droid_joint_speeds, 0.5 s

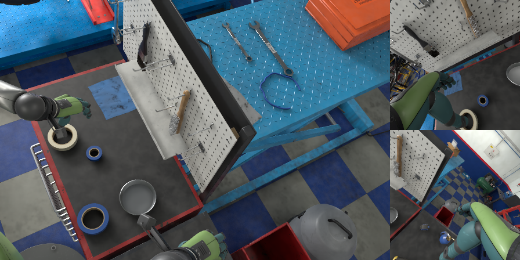R joints 159 60 -109 90 -80 104 -143, 426 -385 543, 0 0 -100, 98 -20 0, 96, tips 15 -12 123, 21 106 124, 4 106 125, -13 107 122, -28 104 102. L joints 134 48 -108 120 -92 76 -108, 481 158 316, 0 0 -100, -100 0 0, 82, tips 15 1 124, 21 -96 125, 4 -95 125, -12 -96 122, -28 -97 106. Camera 225 -374 1401, 44 21 -88, 69 -70 18

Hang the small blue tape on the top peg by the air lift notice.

[0.00, 0.00, 0.00, 0.00, 0.00, 0.00, 0.00, 0.00, 0.000, 0.000, 0.000, 0.000, 0.000, 0.000, 0.000, 0.000, 0.000, 0.000, 0.000, 0.000, 0.000, 0.000, 0.000, -0.42, -0.05, -0.24, 0.11, -0.61, -0.27, 0.34, 0.15, 0.000, 0.000, 0.000, 0.000, 0.000, 0.000, 0.000, 0.000, 0.000, 0.000, 0.000, 0.000, 0.000, 0.000, 0.000]
